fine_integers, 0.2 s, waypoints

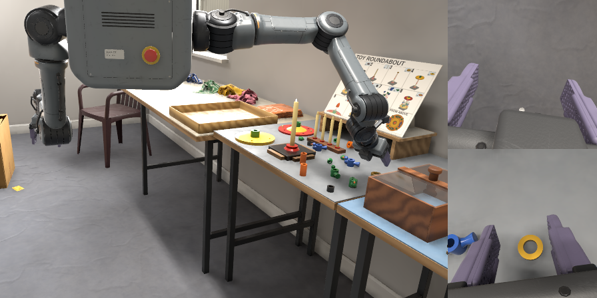R 34 -788 862, 49 -58 -65, -76 -65 0, 54. L 479 454 754, 21 11 -97, 1 -99 -11, 94. Base. Camera -1173 -177 1300, 94 -7 -32, -6 -100 4
3392,-78764,86161,23319,-10839,10762,5372,47875,45382,75437,-30116,5,-3242,9400,0,0,0

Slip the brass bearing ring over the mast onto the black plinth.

3181,-79048,86133,23158,-10859,10776,5372,47899,45384,75434,-30116,4,-3243,9400,-1,-26,-3
